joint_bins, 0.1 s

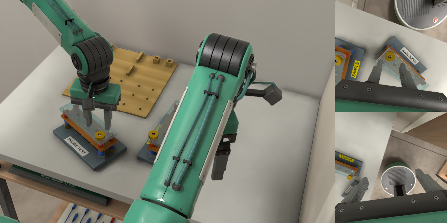R joints 49 5 -50 89 43 -115 58, 578 10 301, 0 0 -100, 0 -100 0, 110. L joints 24 59 -62 122 47 -80 -52, 372 280 128, 0 0 -100, -94 35 0, 39. Torso joints 856. Base. Camera 384 -531 917, 14 72 -68, 99 -15 5

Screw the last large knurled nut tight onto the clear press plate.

128 128 128 128 128 128 128 255 124 140 130 125 133 139 123 90 128 128 128 128
